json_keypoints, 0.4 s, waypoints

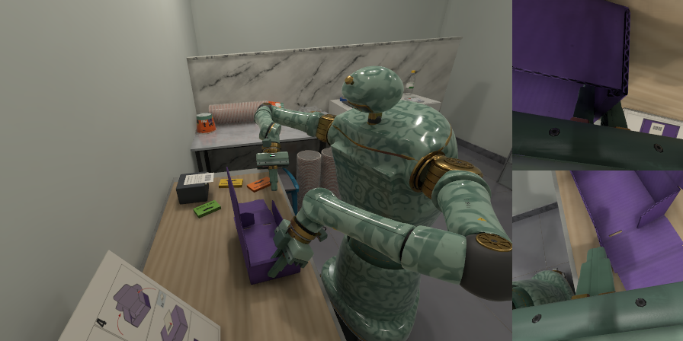R 466 -95 111, 26 66 -70, 93 -36 2, 0. L 598 158 43, 57 -9 -81, 15 99 0, 9. Base. Camera 768 559 567, -30 -83 -47, -92 38 -6
{"right": {"points": [434.7, -174.3, 196.1, 457.0, -91.7, 111.3, 475.7, -98.8, 111.7]}, "left": {"points": [528.7, 169.0, 140.8, 599.7, 172.7, 43.0, 595.4, 144.1, 43.1]}, "base": [0.0, 0.0, 0.000]}

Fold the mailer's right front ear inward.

{"right": {"points": [419.2, -158.5, 138.7, 439.2, -75.7, 53.5, 458.0, -82.5, 53.7]}, "left": {"points": [529.5, 169.0, 139.4, 599.3, 168.2, 41.4, 596.4, 148.5, 41.4]}}
